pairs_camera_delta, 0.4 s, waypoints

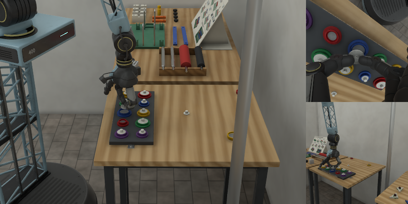R -109 10 1774, -1 85 53, -47 -47 74, 8, tips 0 -18 158, 30 115 164, 0 13 160, -30 116 164. Camera 934, 0 -87 -49

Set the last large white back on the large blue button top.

position x=-5 y=+11 z=+13 rotation rx=+0.4 ry=-1.0 rz=+0.0 grip=-2 thumb thumb_x=+0 thumb_y=+1 thumb_z=+0 index index_x=+0 index_y=+0 index_z=-1 middle middle_x=+0 middle_y=-1 middle_z=-2 ring ring_x=+0 ring_y=+0 ring_z=+0
